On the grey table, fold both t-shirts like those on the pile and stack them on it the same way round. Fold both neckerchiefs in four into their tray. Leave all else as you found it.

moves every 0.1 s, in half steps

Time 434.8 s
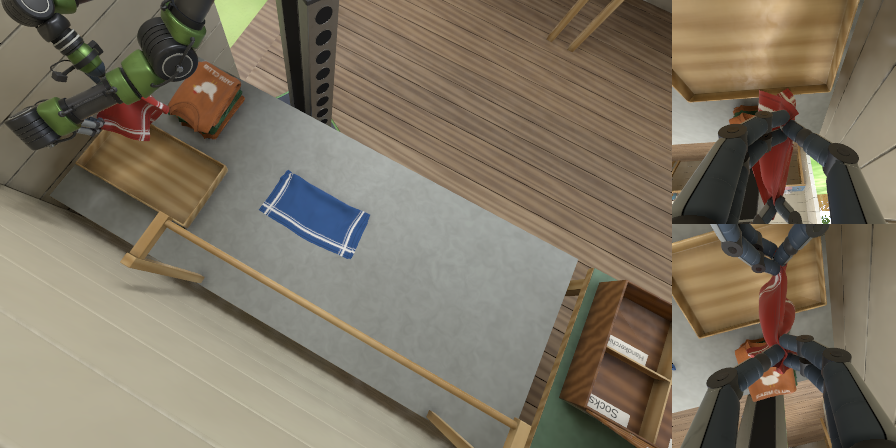C576 R354713400496600504422494562000t500492643i512504646m488505644e386680479 L338729381523589539422494562000t500507644i512497646m488498646e412668394

R539496491497508484500 L556536517509510472500
R527496493500506488500 L548534522512506476500
R518496497500504490500 L541532525515504479500
R510496500503502493500 L533526527515502483500
R504496501503500495500 L526520524514500487500
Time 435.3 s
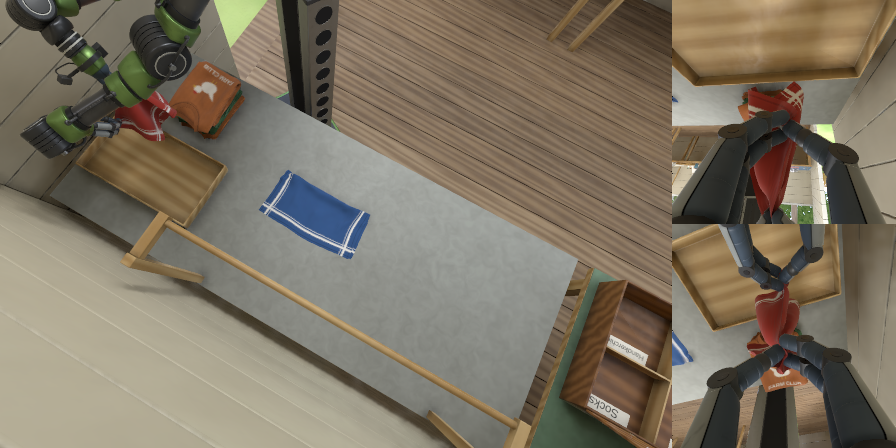C576 R358712398503600505424499565000t500492643i512504646m488505644e386680479 L346735384537581545423499564000t500507644i512497646m488498646e410665392

Rm500486493 L517512517
L512506512503500495500
hold
L505500505
hold
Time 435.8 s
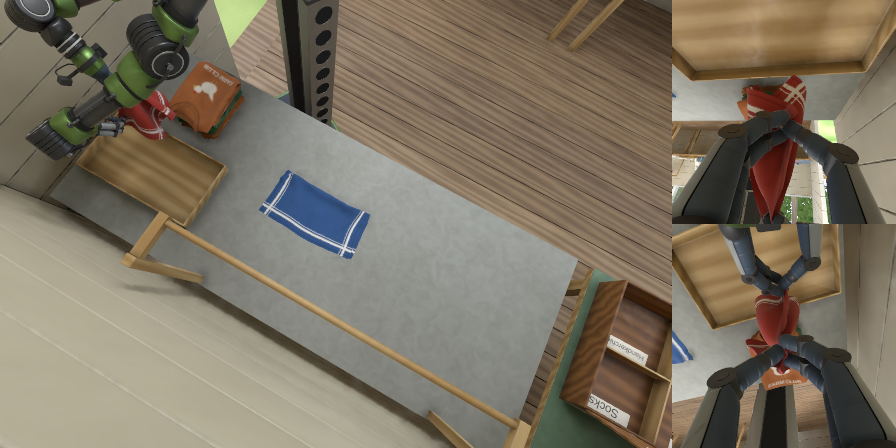C576 R358712398504600506423499564000t500492643i512504646m488505644e386679478 L348736386539579547423499564000t500507644i512497646m488498646e409663392

hold
hold
hold
hold
hold
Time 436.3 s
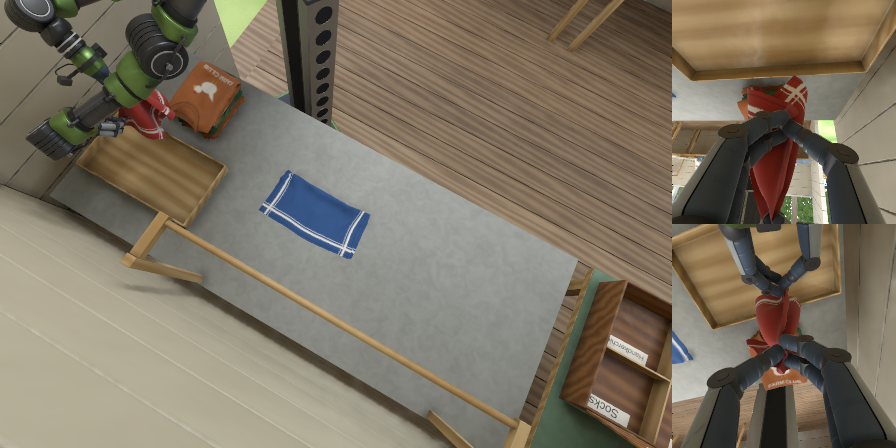C576 R358713398504600506423499564000t500492643i512504646m488505644e386679478 L348736386539579547424499564000t500507644i512497646m488498646e409663391

hold
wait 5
R503494504 L503496504e493486497
R503484504e498484498 L503486504e493476497
R503470504e498470498 L503472504e493464497
R502462502e497460496 L503462504e493456497
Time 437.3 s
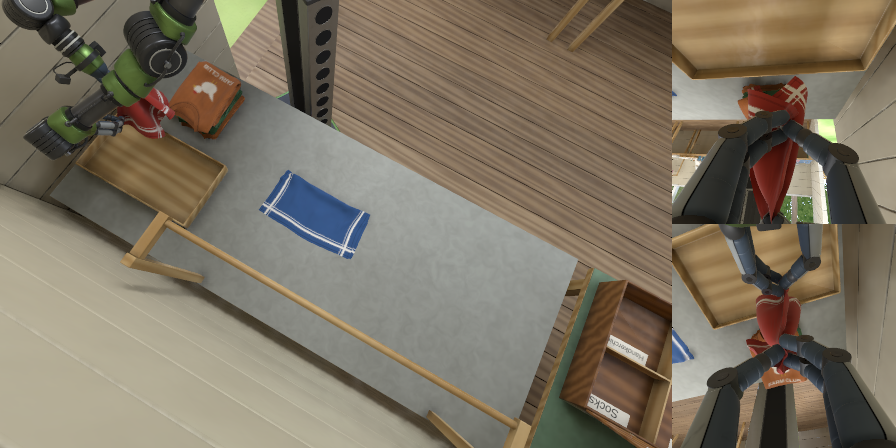C576 R358710398504600506423499564000t500492643i512504646m488505644e386678478 L347734386539579547424500564000t500507644i512497646m488498646e409662391

R502462502e497464496 L505466503e495458497
hold
hold
L503496504
hold
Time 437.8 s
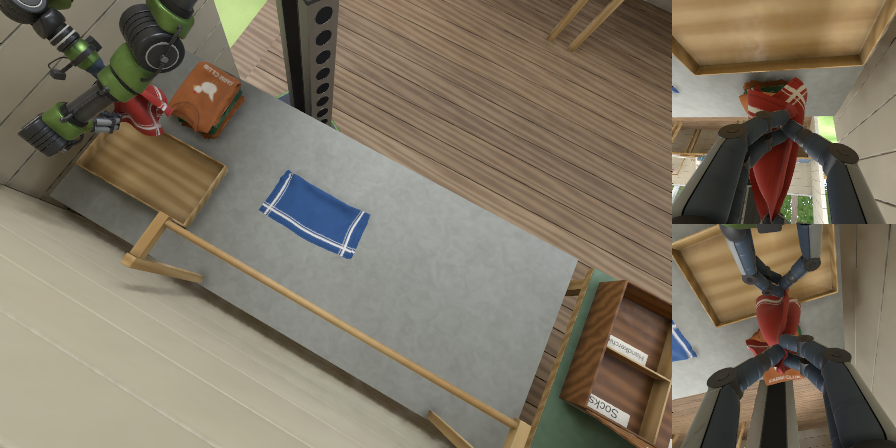C576 R358707398504600506423499564000t500492643i512504646m488505644e386674478 L348731386539579547424499564000t500507644i512497646m488498646e409657391

hold
hold
hold
hold
hold
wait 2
